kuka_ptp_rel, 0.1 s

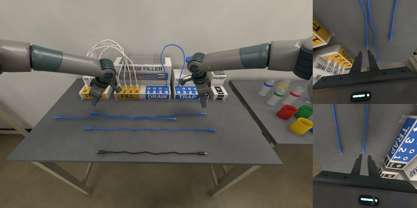R joints 105 28 -118 92 -89 86 -29, 660 -254 84, 3 -35 -94, 100 1 3, 22. L joints 108 35 -125 98 -100 88 -37, 656 359 88, 11 52 -85, -99 15 -3, 22. Torso joints 699. Base. Camera 140 2 569, 73 1 -69, 2 -100 0

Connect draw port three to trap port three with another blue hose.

R: PTP_REL {A1 -0.60, A2 -0.44, A3 -0.47, A4 -0.08, A5 -0.57, A6 -0.03, A7 0.67}
L: PTP_REL {A1 -0.98, A2 0.37, A3 0.06, A4 0.39, A5 -1.44, A6 -0.01, A7 0.20}
